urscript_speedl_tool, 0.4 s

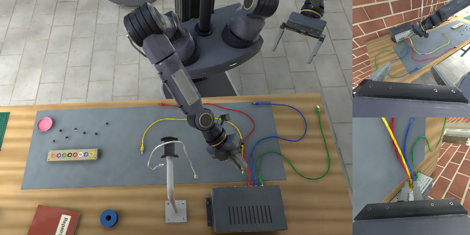R 186 877 226, 62 61 -50, 68 -73 -5, 10. L 359 730 565, -40 54 -74, -83 13 54, 110. Base. Camera 939, -3 91 42, 100 3 0

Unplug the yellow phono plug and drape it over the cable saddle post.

speedl(in_tool([-0.030, 0.089, -0.118, 0.30, -0.34, 0.29]), a=5) # right
rq_move(255) # right
speedl(in_tool([-0.001, 0.000, -0.001, 0.00, 0.00, 0.00]), a=5) # left
rq_move(0) # left
set_base([0.000, 0.000, 0.000])
